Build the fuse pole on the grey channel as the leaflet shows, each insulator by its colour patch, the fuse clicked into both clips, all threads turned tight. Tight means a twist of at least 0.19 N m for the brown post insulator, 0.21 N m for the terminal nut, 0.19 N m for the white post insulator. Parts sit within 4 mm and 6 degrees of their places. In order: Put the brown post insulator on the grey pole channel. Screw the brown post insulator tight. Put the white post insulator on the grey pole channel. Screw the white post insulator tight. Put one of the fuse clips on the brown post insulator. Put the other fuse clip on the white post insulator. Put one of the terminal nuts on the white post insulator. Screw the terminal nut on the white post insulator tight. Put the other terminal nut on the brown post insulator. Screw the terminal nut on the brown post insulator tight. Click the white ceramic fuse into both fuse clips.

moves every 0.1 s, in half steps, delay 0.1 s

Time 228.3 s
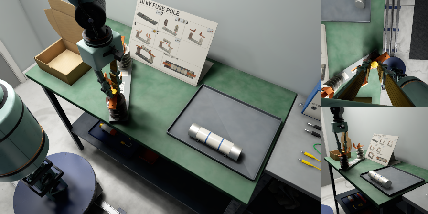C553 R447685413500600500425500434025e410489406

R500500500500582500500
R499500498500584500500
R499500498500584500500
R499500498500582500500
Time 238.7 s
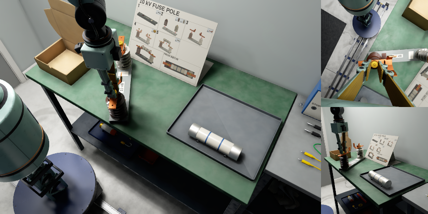C553 R448685413500600500534500594025e410489407

R496500502500582500500
R498500501501584502500
R498500501501582502500
R498500501501582502500
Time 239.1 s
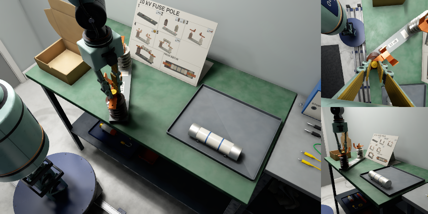C553 R448685413500600500581500559025e410489407

R498500501500582500500
R498500501500582500500
R498500501500582500500
R498500501500584500500
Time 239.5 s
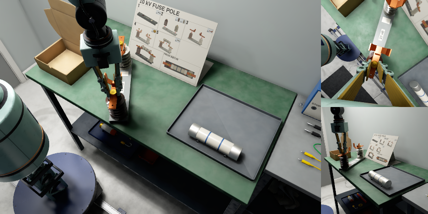C553 R448685413500600500600500503025e410489407

R498500501500584500500
R498500501500582500500
R498500501500582500500
R498500501500582500500
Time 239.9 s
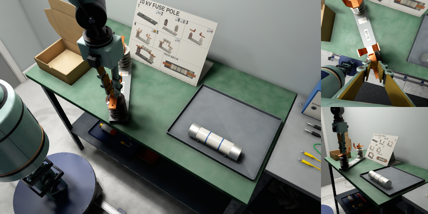C553 R448685413500600500584500445025e410489407

R498500501500582500500
R498500501500582500510
R498500501500562500509
R498500501500530500500
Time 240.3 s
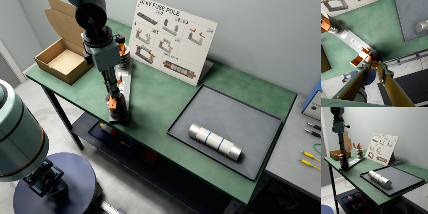C553 R447685413500600500542500409034e410489407

hold
hold
hold
R502500499500466500500
R502500499500432500500
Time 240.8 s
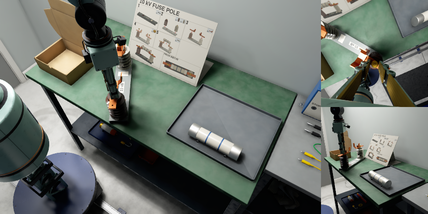C553 R447685413500600500541500409034e410489407

R500500500500416500500
R500500500500416500500
R500500500500418500500
R500500500500418500500
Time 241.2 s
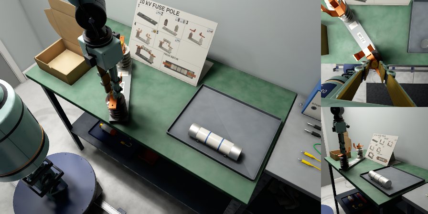C553 R447685413500600500585500448034e410489407

R500500500500418500500
R500500500500416500500
R500500500500416500500
R500500500500418500500
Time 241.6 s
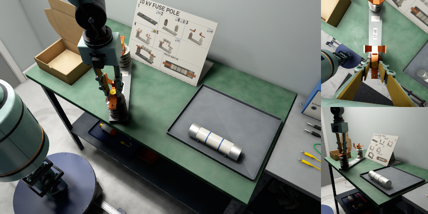C553 R447685413500600500600500505034e410489407

R500500500500418500500
R500500500500418500500
R500500500500416500500
R500500500500418500500
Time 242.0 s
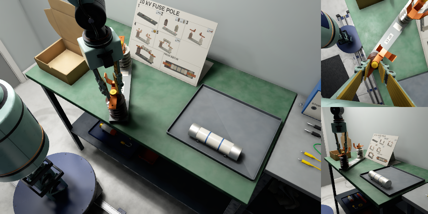C553 R447685413500600500579500561034e410489407

R500500500500418500500
R500500500500418500500
R500500500500416500500
R500500500500418500500
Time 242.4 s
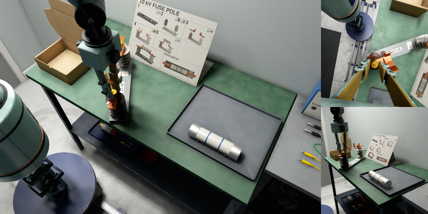C553 R447685413500600500531500595034e410489407

R500500500500418500500
R500500500500416500500
R500500500500418500500
R500500500500418500500
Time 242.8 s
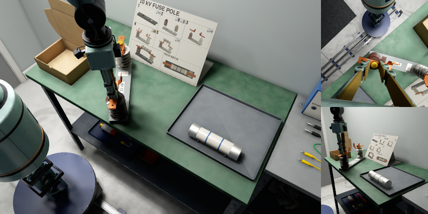C553 R447685413500600500471500596034e410489407

R500500500500416500500
R500500500500416500500
R500500500500418500500
R502500499500418500500
